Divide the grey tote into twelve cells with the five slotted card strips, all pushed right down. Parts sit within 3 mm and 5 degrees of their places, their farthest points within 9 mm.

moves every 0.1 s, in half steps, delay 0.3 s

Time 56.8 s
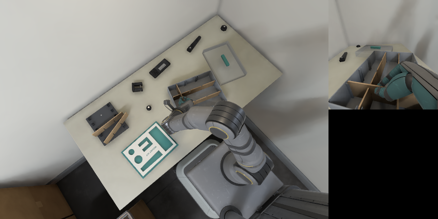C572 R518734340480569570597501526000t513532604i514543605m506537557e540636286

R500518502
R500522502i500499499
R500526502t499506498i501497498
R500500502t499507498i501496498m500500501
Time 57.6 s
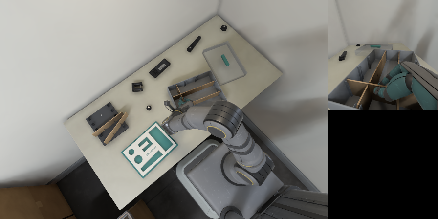C572 R519735340480569569597501526000t515531604i514542605m506537555e539637287

hold
Rt499504499i500498499
R500500502t501500500i500501500
Rt500499500
Rt500498500i500502501
Rt500498500i500503501
Rt500498500i499504501
R500496502t499494500i498510500m500500503
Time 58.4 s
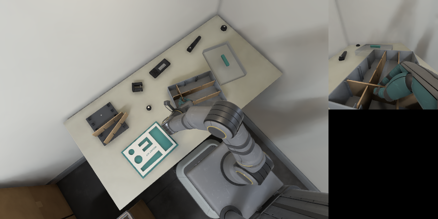C572 R519735340480569570597501526000t515530605i514542605m506537555e539637286

R500492502t499496500i499508500m500500505
R500484500t499499500i500505499m500500505
R498476500500498500500t499502500m500500502
R486460495500490500500t499503500m500500502
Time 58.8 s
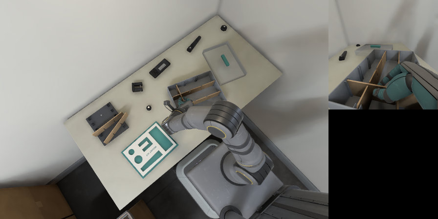C572 R518735340480569570597501526003t514527605i513547606m506537555e539637286

R468452489500478500500
R443454479502464502500
R421466472504450502500m500500501
R409478470506442502500
